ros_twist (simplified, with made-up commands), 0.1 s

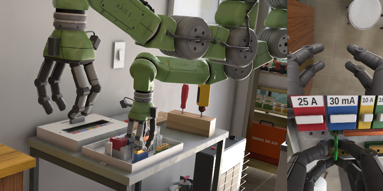R 355 179 899, 0 -5 -100, 0 -100 5, 0, tips 19 -6 145, 18 5 145, -18 4 146, -18 -7 146. L 207 644 1125, 0 0 -100, -99 -11 0, 39, tips 18 28 146, 18 -27 146, -18 -27 146, -18 28 147. Base. Camera -324 1145 1313, 57 -80 -21, -80 -59 8

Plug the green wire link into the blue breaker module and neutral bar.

right_twist: {linear: {x: -0.001, y: -0.001, z: 0.005}, angular: {x: 0.00, y: 0.00, z: 0.00}}
right_gripper: {position: 0.018}
right_thumb: {thumb_x: 0.000, thumb_y: -0.042, thumb_z: 0.004}
right_index: {index_x: 0.000, index_y: 0.052, index_z: 0.009}
right_middle: {middle_x: 0.000, middle_y: 0.058, middle_z: 0.009}
right_ring: {ring_x: 0.000, ring_y: -0.053, ring_z: 0.009}
left_twist: {linear: {x: 0.000, y: 0.000, z: 0.000}, angular: {x: 0.00, y: 0.00, z: 0.00}}
left_gripper: {position: 0.038}
left_thumb: {thumb_x: 0.000, thumb_y: 0.000, thumb_z: 0.000}
left_index: {index_x: 0.000, index_y: 0.000, index_z: 0.000}
left_middle: {middle_x: 0.000, middle_y: 0.000, middle_z: 0.000}
left_ring: {ring_x: 0.000, ring_y: 0.000, ring_z: 0.000}
cmd_vel: {linear: {x: 0.000, y: 0.000}, angular: {z: 0.00}}
